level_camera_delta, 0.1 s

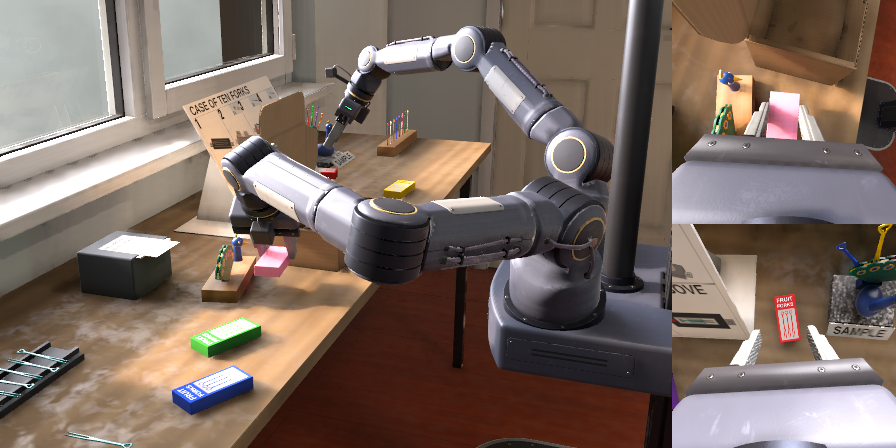R -13 454 2012, -49 87 10, 19 0 98, 66. L -105 490 1321, 11 82 56, 98 0 -19, 42. Base. Camera 553, 0 32 95, 100 1 0

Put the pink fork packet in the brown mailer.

R500500500 L501477507500483500493 B500500500
